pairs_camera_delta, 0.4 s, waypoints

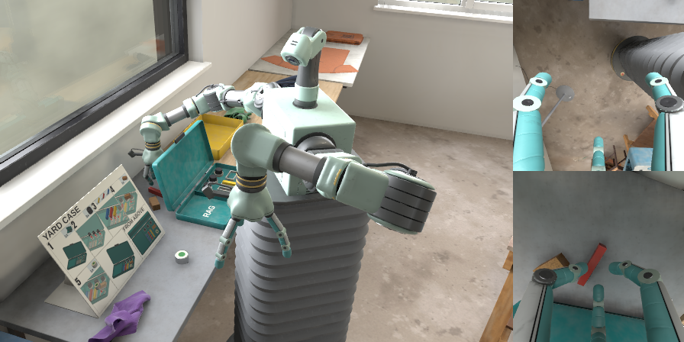R -414 35 1876, -4 86 51, 53 -42 74, 36, tips 0 -27 146, 23 13 146, -22 13 146. L -16 155 966, -4 86 52, -26 -51 82, 142, tips 0 82 147, 71 -41 147, -71 -41 147. Base. Camera 1079, 4 -86 -52

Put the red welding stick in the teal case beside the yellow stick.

R: position x=-5 y=+36 z=+21 rotation rx=+0.0 ry=-0.5 rz=-0.4 grip=+1 index index_x=+1 index_y=+0 index_z=+0 middle middle_x=+0 middle_y=+0 middle_z=+0 | L: position x=+0 y=+0 z=+0 | base forward=+0 left=+0 turn_left=+0.0
